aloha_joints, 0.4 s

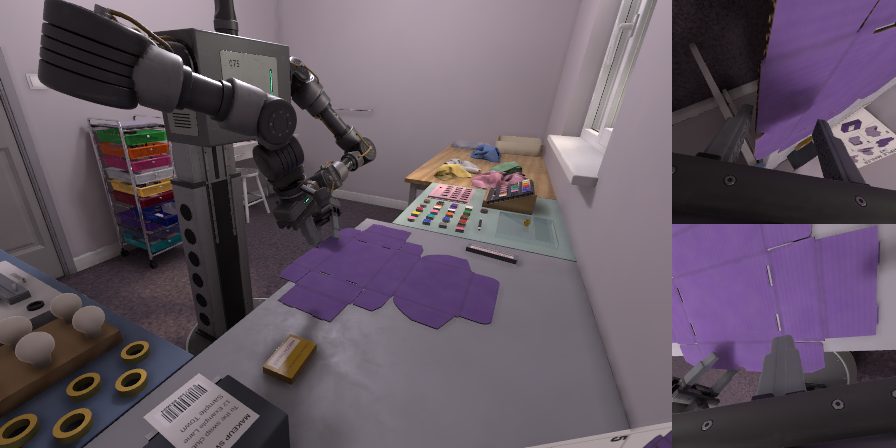R joints 91 44 -111 119 -51 -10 -22, 467 -196 885, 13 34 -93, 5 -94 -33, 0. L joints 37 32 -102 119 20 -49 -13, 380 10 776, 51 -59 -62, 77 0 64, 62. Torso joints 747. Base. Camera 834 -732 1197, -46 80 -39, 86 51 2
[0.649, 0.561, -1.773, 2.078, 0.348, -0.860, -0.223, 0.56, 1.584, 0.771, -1.929, 2.083, -0.883, -0.178, -0.381, 0.00, 0.747, 0.000, 0.000, 0.000]

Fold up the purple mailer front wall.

[0.690, 0.576, -1.753, 2.144, 0.289, -0.918, -0.173, 0.14, 1.584, 0.771, -1.929, 2.083, -0.884, -0.177, -0.381, 0.00, 0.748, 0.000, 0.000, 0.000]
